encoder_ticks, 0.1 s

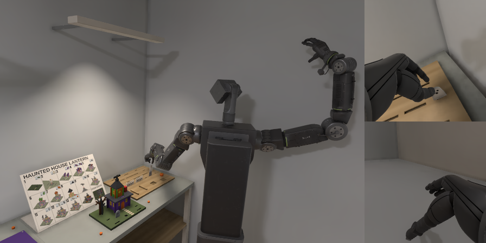R joints 38 109 58 85 128 -60 -17, 131 -361 960, 96 28 -6, -8 45 89, 81, tips 13 -10 103, 18 89 104, 3 90 105, -11 90 102, -24 88 86. L joints 24 28 10 64 -1 -57 58, 574 539 91, 27 -7 -96, -39 -92 -4, 6, tips 13 -26 104, 13 -53 105, 6 -37 62, -8 -34 56, -18 -33 50. Torso joints 855. Base. Camera -1123 108 818, 97 11 -21, 12 -99 6
2481,3288,2713,3015,3504,1365,1860,81,13,-10,103,18,89,104,3,90,105,-11,90,102,-24,88,86,2318,2365,2160,2778,2034,1396,2712,6,13,-26,104,13,-53,105,6,-37,62,-8,-34,56,-18,-33,50,855,0,0,2048

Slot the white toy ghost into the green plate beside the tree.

2482,3288,2714,3015,3504,1364,1860,81,13,-10,103,18,89,104,3,90,105,-11,90,102,-24,88,86,2322,2363,2159,2764,2031,1409,2713,6,13,-25,105,13,-52,105,6,-37,63,-8,-33,55,-18,-33,50,855,0,0,2048
